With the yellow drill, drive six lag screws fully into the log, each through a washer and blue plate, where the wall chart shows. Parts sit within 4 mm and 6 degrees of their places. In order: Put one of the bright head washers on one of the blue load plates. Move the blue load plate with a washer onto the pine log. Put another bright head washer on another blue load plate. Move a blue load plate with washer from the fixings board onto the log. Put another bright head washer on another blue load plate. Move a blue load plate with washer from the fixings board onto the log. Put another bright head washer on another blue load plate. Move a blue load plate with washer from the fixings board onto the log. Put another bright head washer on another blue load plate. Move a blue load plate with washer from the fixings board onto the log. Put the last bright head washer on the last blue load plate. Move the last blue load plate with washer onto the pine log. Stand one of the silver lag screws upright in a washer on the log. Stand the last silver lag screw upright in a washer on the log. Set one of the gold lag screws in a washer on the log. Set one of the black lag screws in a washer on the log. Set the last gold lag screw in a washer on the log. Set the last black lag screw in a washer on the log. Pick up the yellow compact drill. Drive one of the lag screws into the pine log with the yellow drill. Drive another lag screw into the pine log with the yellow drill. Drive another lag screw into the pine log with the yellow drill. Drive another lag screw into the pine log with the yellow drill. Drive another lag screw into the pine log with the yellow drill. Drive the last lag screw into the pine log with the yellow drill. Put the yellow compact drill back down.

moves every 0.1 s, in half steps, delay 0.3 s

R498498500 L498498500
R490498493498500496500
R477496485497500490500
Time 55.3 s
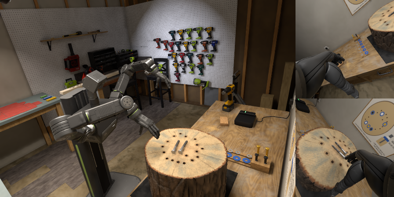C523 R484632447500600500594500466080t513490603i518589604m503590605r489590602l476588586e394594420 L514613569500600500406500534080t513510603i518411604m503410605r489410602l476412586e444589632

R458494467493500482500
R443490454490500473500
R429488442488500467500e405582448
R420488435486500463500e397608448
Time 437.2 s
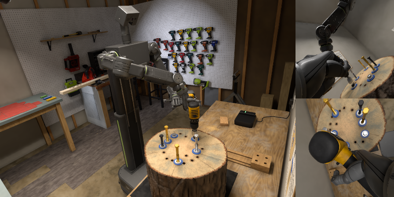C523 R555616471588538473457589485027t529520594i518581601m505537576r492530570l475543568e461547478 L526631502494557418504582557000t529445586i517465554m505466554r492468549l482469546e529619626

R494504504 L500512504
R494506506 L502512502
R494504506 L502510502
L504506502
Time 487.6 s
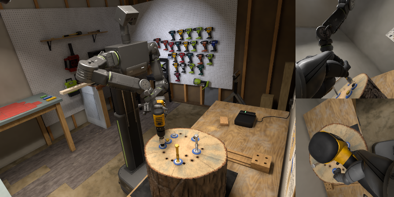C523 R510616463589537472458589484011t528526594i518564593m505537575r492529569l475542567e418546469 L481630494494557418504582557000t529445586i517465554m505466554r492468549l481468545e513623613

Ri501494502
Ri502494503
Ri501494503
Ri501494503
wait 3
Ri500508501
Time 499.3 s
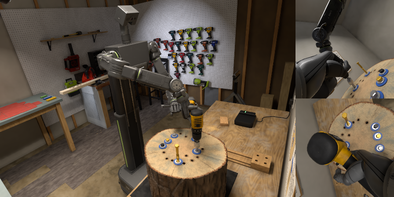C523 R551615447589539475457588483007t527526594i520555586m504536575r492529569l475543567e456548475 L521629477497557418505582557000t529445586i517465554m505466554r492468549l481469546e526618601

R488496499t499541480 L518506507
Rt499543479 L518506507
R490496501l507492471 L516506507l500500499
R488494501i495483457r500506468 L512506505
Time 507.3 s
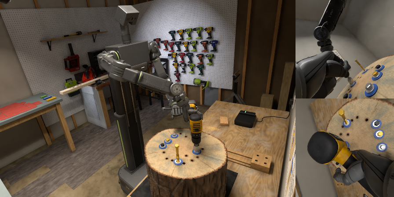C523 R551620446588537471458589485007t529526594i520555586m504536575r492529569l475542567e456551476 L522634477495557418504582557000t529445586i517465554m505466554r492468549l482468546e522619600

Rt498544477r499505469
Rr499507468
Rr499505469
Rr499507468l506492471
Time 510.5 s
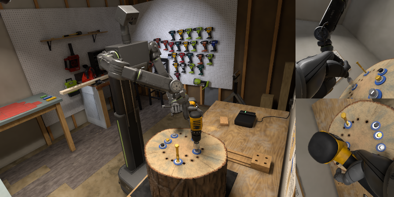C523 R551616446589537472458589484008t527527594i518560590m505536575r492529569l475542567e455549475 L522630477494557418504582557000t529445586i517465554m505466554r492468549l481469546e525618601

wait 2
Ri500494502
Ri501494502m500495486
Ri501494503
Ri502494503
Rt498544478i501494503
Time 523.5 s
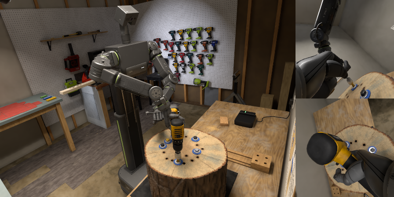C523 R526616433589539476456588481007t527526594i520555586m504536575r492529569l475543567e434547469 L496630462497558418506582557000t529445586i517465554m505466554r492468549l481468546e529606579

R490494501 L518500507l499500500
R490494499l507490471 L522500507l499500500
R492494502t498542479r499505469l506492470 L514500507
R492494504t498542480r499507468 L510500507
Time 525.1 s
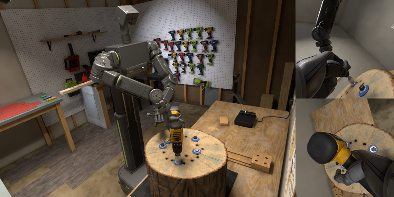C523 R526619432588538473457589484007t526526595i520556585m504536575r492529569l475543567e434549469 L497634463496557418505582557000t529445586i517465554m505466554r492468549l481468546e529606579

Rr499507468l507491471
Rt498544477r499505469l506492470 Ll501501499
Rt499543479r499506470
Rt499543478r498507469l506492471
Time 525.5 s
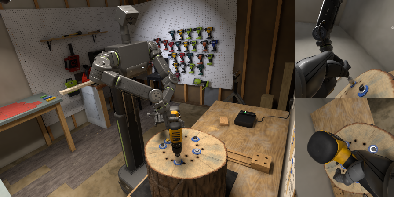C523 R526619432588537471458589484006t527526594i520556585m504536575r492529569l475543567e433549469 L497633462495557418504582557000t529445586i517465554m505466554r492468549l481468547e529606579

Rt499543479r499505470l507490471
Rt498543479r499507469l506492470
Rm500501467r499505469l506492471
Rt498544478r499507468
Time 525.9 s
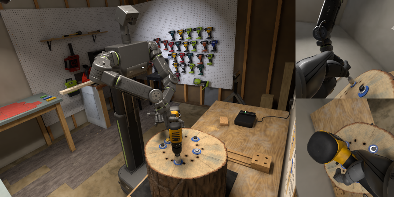C523 R525619432588537471458589484006t527526594i520556585m504536575r492529569l475542567e433549469 L497633463495557418504582557000t529445586i517465554m505466554r492468549l482469546e529606579

Rr499505469l506492470
Rt499542479r499507468
Rr499505469 Ll500499500
Rr499506470l507490471
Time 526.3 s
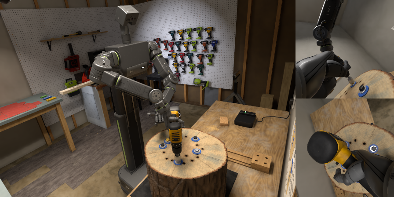C523 R525619432588536471458589485007t527526594i520556585m504536575r492529569l475542567e433549469 L497633463495557418504582557000t529445586i517465554m505466554r492468549l482469546e529606579

Rt498541481m499501467r499507469l506492470
Rt498543478r499505470l507492471
Rt498543479r499507469
Rt499542479r499505469l506492470
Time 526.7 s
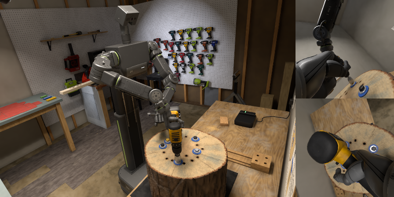C523 R525619432588536471458589485006t528527594i520556585m505536575r492529569l475542567e433549469 L497633463495557418504582557000t529445586i517465554m505466554r492468549l482468545e529606579

Rt499542479r499507468 Ll501501500
Rt499542480r499505469
Rt497542479r499507468l507491471
Rt498542479i495483457r499505469l506492470
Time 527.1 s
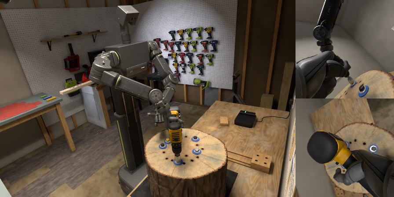C523 R525619432588536471458589485006t528527594i520556585m504536575r492529569l475542567e433549469 L497633463495557418504582557000t529445586i517465554m505466554r492468549l482468546e529606579

Rt498542480r499506470l507492471 Ll500500501
Rt499541481r498507469
Rr499505470l506492470
Rt498542479r499507469 Ll499500500
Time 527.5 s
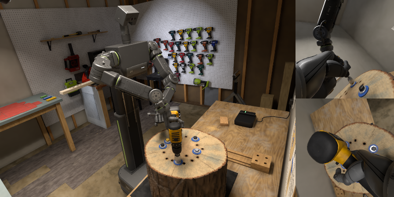C523 R525619432588536471458589485006t528527594i520556585m504536575r492529569l475542567e433549469 L497633463495557418504582557000t529445586i517465554m505466554r492468549l482469546e529606579

Rt498542479r499505469l506492471 L500498508
Rt497543479r499507468l507491471
R494492508r499505469l506492470
Rt498541481r499507468l507492471 L498498506
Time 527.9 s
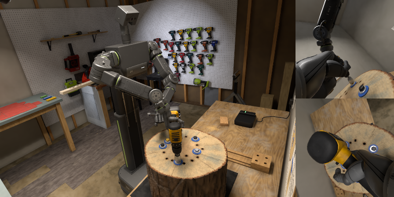C523 R525619432588537471458589485006t528527594i520556585m504536575r492529569l475542567e433549469 L497633463495557418504582557000t529445586i517465554m505466554r492468549l481469546e529606579

Rt499542479r499505469
Rr499506470l506492470
R492492506r499507469
Rt498542480r499505470l506492471 L504496506
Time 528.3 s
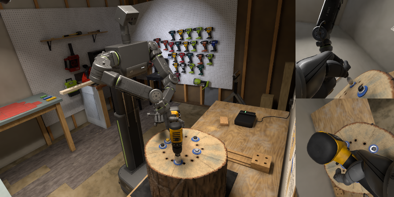C523 R526620432589537473458589483007t528526594i520556586m504536575r492529569l475543567e434549469 L496634463495557418505582557000t529445586i517465554m505466554r492468549l481469546e528606578

R494492508t497543479r499507468l507491471
Rr499505469l506492470 L510498507
Rt498541481i496483457r499507468l507492471
Rt499542479r499505469
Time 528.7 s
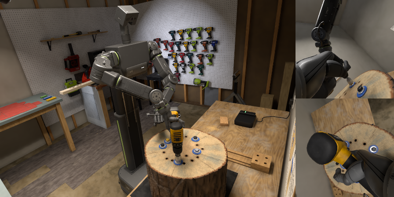C523 R526620433589538474457589483007t528526594i520556586m504536575r492529569l475543567e434549469 L496634462496557418505582557000t529445586i517465554m505466554r492468549l482469546e528606578

Rt498542480r499506470l506492470
Rr499507469l506492470
Rr499505469l506492471 Ll501499500
Rt498542479r499507468l507490471
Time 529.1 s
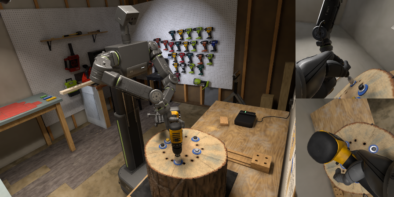C523 R526620432588537471458589484007t528526594i520556585m504536575r492529569l475542567e434549469 L497634463495557418504582557000t529445586i517465554m505466554r492468549l481469546e529606578

Rr498507469l506492470
Rr499505469
Rr499506470l506492471
Rt498543479i496483457r499507469
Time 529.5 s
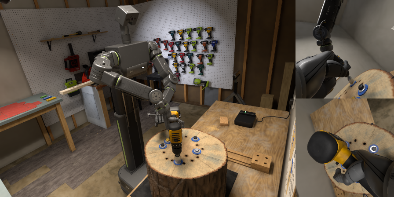C523 R525620432588536471458589485006t528527594i520556585m504536575r492529569l475542567e433549469 L497634463495557418504582557000t529445586i517465554m505466554r492468549l482468546e529606578

Rt498542480r499505469l506492470 Ll500501499
Rt498541480r499506470
Rr499507469
Rt498541481r499505469
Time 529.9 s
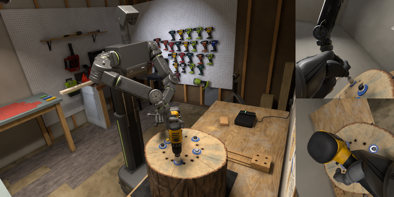C523 R525620432588536471458589485006t528527594i520556585m504536575r492529569l475542567e433549469 L497634463495557418504582557000t529445586i517465554m505466554r492468549l482468546e529606578

Rt498541480r499505470
Rr499507468 Ll500500501
Rt498542479i495483457r499507469
Rt498541480r499505469
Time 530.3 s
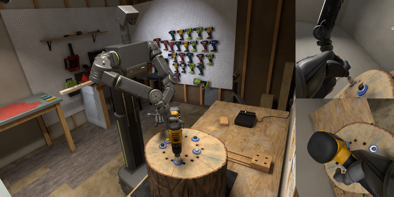C523 R525620432588536471458589485007t528526594i520556585m504536575r492529569l475542567e433549469 L497634463495557418504582557000t529445586i517465554m505466554r492468549l482469545e529606578

Rt497543479r499506470l507491470
Rt498543478r499507469l506492470
Rt498541481r499505469
Rt498541480r499505470
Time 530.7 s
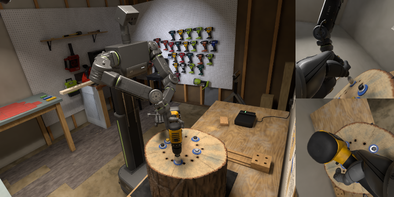C523 R525620432588536471458589485006t528527594i520556585m504536575r492529569l475542567e433549469 L497634463495557418504582557000t529445586i517465554m505466554r492468549l482469546e529606578

Rr498507468l507491470
Rr499507469l506492470 L498492506l500499500
Rr499505469l507492471
Rr499506470
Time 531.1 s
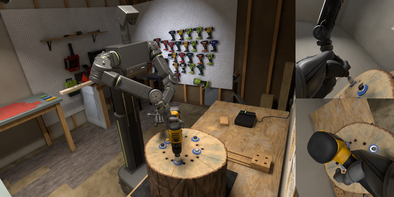C523 R525620432588536471458589485007t528526594i520556585m504536575r492529569l475542567e433549469 L497634463495557418504582557000t529445586i517465554m505466554r492468549l482469546e529606578

Rt498542479r499507469l507492470
Rt499541480r499505469 L500496506
Rt498543478r499505470
Rt498543479r499507468l507492471 Ll500501501
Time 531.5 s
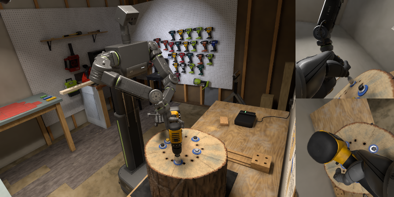C523 R525620432588537471458589485006t528527594i520556585m504536575r492529569l475542567e433549469 L497634463495557418504582557000t529445586i517465554m505466554r492468549l482468546e529606578

R494492508t497542479r499507469l506492470 L498496508
Rt498541480r499505469
Rt499541480r499506470l506492471 L498496506
Rt498541480i495483457r499507469
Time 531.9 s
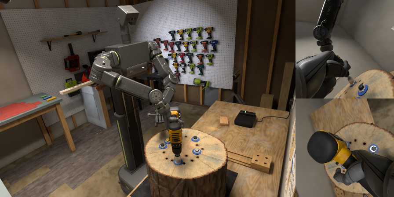C523 R525620432588537471458589485006t528527594i520556585m504536575r492529569l475542567e433549469 L498634463495557418504582557000t529445586i517465554m505466554r492468549l482469546e529606578

Rt498541481r499505469l506492470
Rt498542480r499507468 Ll500500499
Rt497543479r499507469l507492471
Rt497544478r499505469
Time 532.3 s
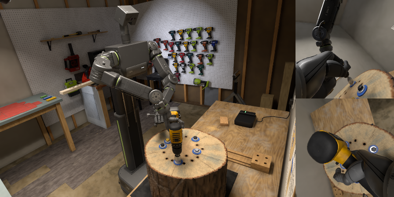C523 R525620432589537473457589484006t528527594i520556585m504536575r492529569l475542567e434549469 L497634462496557418505582557000t529445586i517465554m505466554r492468549l482469546e528606578

Rt498541480r499506470l506492470
Rt498543478r498507469l506492471
Rr499505469
Rt497543479r499505470l506492470 Ll500499500
